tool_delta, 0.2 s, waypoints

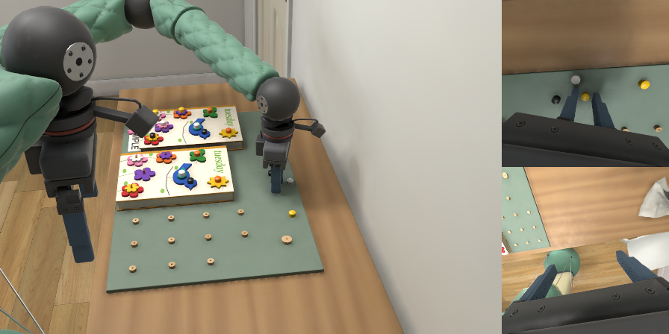R -200 433 536, 0 100 0, 18 0 -98, 110. L 48 752 1046, 0 100 0, -17 0 -99, 26. Camera 775, -1 56 83, 100 1 0

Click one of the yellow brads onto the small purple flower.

R500500500 L500500500500500500474
